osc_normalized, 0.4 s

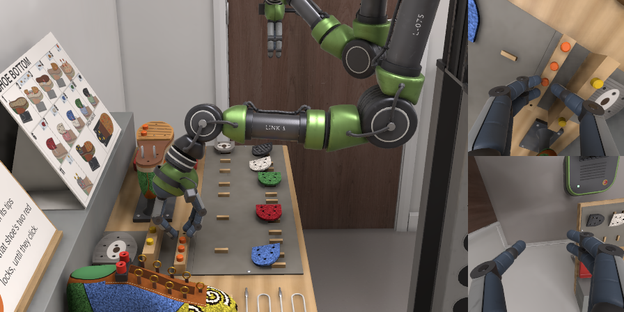R 303 -490 244, 0 0 -100, 3 100 0, 65, tips 0 -41 146, 12 40 146, -12 40 146. L 538 215 52, -4 -1 -100, 93 37 -4, 15, tips 0 16 145, 12 -16 147, -12 -15 146. Base. Camera 424 1307 710, 0 -91 -41, -100 1 -1

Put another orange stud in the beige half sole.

[0.000, 0.000, 0.000, 0.000, 0.000, 0.000, -0.02, 0.000, 0.000, 0.000, 0.000, 0.000, 0.000, 0.000, 0.000, 0.000, -0.005, 0.007, -0.087, 0.000, 0.000, 0.000, 0.76, 0.000, 0.000, 0.000, 0.000, 0.000, 0.000, 0.000, 0.000, 0.000, 0.000, 0.000, 0.000]
